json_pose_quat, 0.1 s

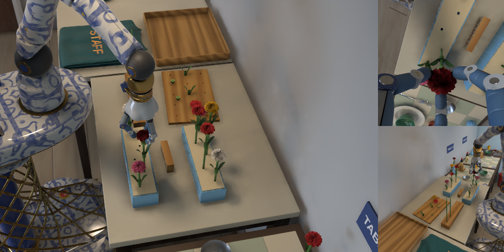R 235 -367 235, 0 0 -100, 90 -43 0, 37, tips 0 -25 146, 24 14 146, -24 14 146. Base. Camera -184 -1195 1225, 40 57 -72, 84 -54 4
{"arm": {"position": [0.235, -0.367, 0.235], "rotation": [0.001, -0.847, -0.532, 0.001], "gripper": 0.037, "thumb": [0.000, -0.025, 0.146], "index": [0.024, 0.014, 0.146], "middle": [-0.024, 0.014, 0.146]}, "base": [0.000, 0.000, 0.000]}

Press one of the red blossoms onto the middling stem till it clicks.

{"arm": {"position": [0.234, -0.367, 0.235], "gripper": 0.022, "thumb": [0.000, -0.021, 0.144], "index": [0.017, 0.012, 0.144], "middle": [-0.018, 0.011, 0.144]}}
